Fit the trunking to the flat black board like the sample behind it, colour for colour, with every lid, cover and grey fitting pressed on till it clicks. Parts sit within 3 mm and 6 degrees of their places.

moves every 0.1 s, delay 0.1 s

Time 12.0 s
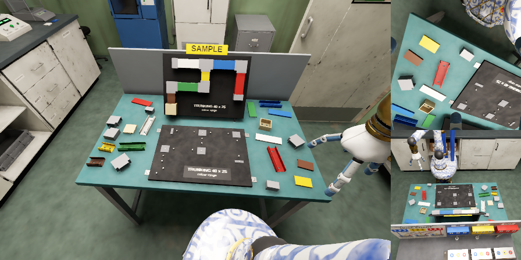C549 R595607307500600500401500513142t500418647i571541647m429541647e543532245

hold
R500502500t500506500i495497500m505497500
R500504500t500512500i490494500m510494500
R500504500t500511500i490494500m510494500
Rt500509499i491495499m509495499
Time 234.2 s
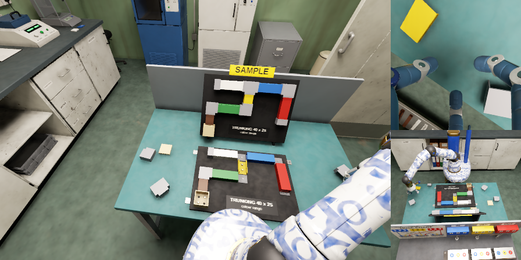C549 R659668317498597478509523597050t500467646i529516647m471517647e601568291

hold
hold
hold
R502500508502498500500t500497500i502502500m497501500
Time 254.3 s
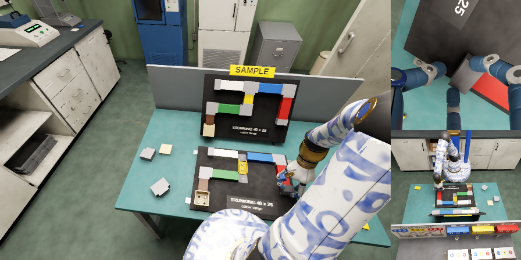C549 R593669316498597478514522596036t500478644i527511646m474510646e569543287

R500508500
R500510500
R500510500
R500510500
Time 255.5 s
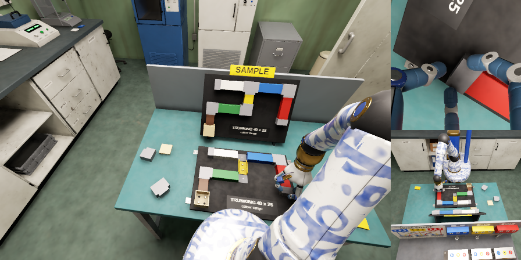C549 R593674317498598479514521597035t500478644i527508644m474507644e571545291

R500496498m511501498
R500497499
hold
hold
hold
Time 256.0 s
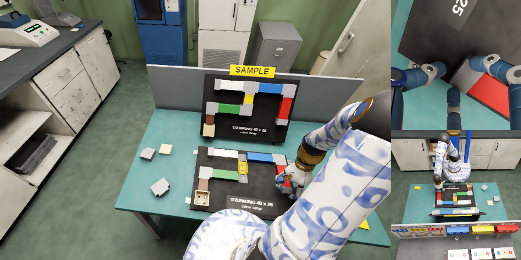C549 R593673316498597478514523596036t500478644i527512646m475511646e570545290

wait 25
Rt500496501i493500498m506501498
Rt500489502i500504500m498505500
R500497500t500486502i505507500m494507500
R500492501i506507501m493508501
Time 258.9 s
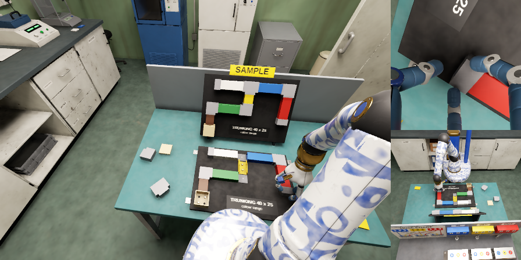C549 R593673316498597478514523596042t500471646i527513646m474513646e571545290

R502488499500501500500t500494501m494504501
R510489495500508500500i502502500m498502500
R520492491500517500500t500499500
R530496488500525500500
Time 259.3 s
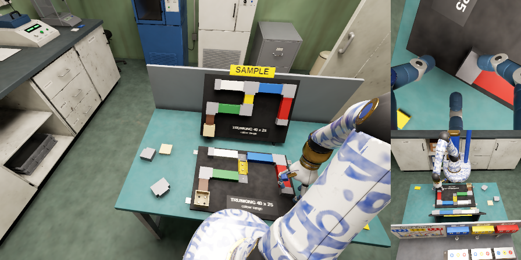C549 R596668315496597478522522595058t500463647i532519647m468519647e570543287

R535499486500529500500
R537500485500531500500
R538500484500531500500
R537499484500531500500
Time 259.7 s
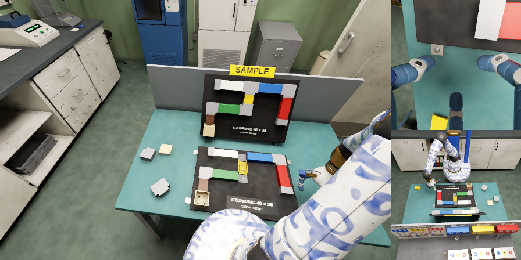C549 R611668309486597482561523576058t500463647i532519646m468519646e577545286

R537500484501531500500
R537500485501531499500
R537500484500531499500
R536500484500531499500
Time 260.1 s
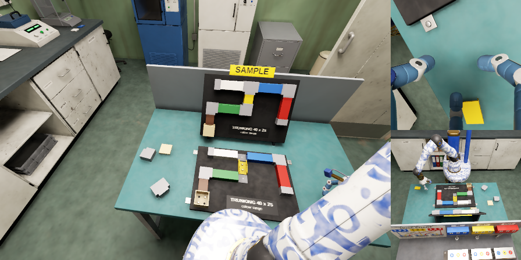C549 R627668303479597491589523539058t500463647i532519646m468519646e586550284

R536500485500531499500
R537501485501531500500
R535504485501530500500
R529511487500525499500
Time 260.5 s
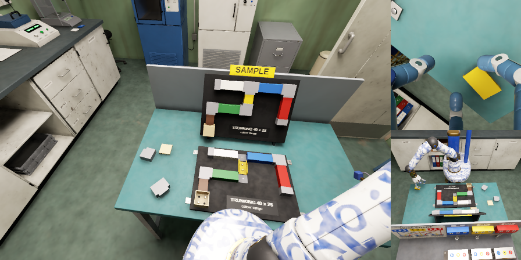C549 R644668296477597501597523494058t500463647i532519646m468519646e594556282

R520517491500517499500
R511518496500509499500
R504516498
R500509500
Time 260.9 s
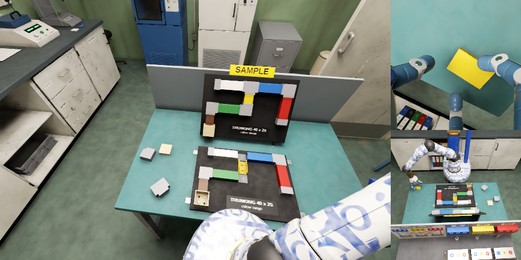C549 R651675293478597506593523472058t500463647i532519646m468519646e602562281

hold
hold
hold
R500503500t500502500i498499500m501499500
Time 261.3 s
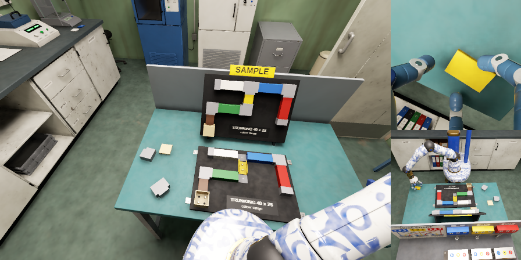C549 R651677293478597506593523473058t500463647i532519646m468519646e603563281

R501507500t500503499i497498499m503498499
R501509500t500502500i499499500m501499500
R500508500t500502500i497498500m503498500
Rt500505499i494496499m506496499
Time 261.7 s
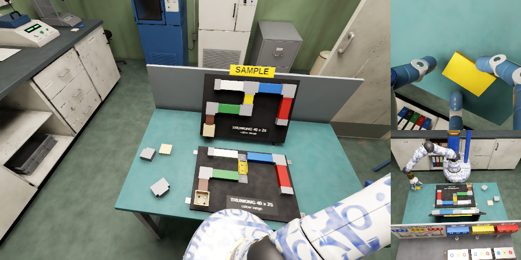C549 R651680293478597506594523473054t500466646i530518646m470518646e604565281

R500501500t500499500i500500501m500500501
hold
Rt500497501
Rt500502501i497498500m502498500
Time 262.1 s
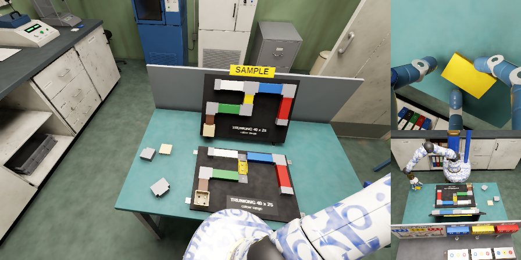C549 R651680293478597506594523473052t500465646i529517647m471517647e604565281

R500501500t500508501i492495500m508495500
R500502500t500512500i489494500m511494500
R500502500t500513500i489494500m511494500
Rt500503499i496498499m504498499
Rt500503498i492497496m508497496
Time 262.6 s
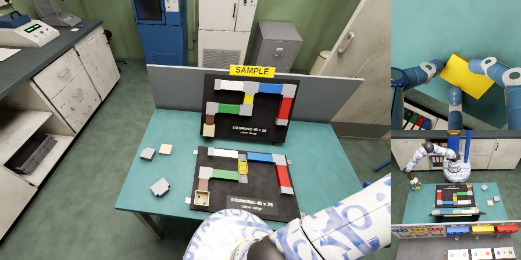C549 R652681293478597506594522473034t500477647i523512648m477512648e604566281

Rt500504497i488495494m512495494
Rt500505497
hold
hold
